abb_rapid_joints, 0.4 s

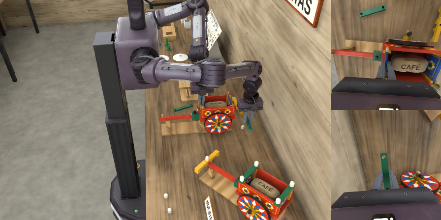R joints 104 35 -122 86 -67 13 51, 541 -219 149, 0 0 -100, -100 0 0, 17. L joints 111 -5 -113 105 -61 14 110, 338 -78 169, 0 1 -100, 100 -1 0, 5. Torso joints 801. Base. Camera 120 -1361 1153, 2 78 -62, 100 -7 -5
T_ROB_R: MoveAbsJ [104.5,35.1,-121.6,86.5,-67.2,12.8,51.0], vmax, fine, tool0;
T_ROB_R: g_MoveTo 16.8;
T_ROB_L: MoveAbsJ [111.4,-5.3,-113.0,105.3,-61.0,14.2,109.5], vmax, fine, tool0;
T_ROB_L: g_MoveTo 4.8;
Set_torso [801.1];
Set_base [0.0,0.0,0.0];

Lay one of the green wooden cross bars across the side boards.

T_ROB_R: g_MoveTo 0.0;
T_ROB_L: MoveAbsJ [111.7,-5.8,-113.9,105.3,-59.8,14.2,109.9], vmax, fine, tool0;
T_ROB_L: g_MoveTo 19.8;
Set_base [0.0,0.1,0.0];
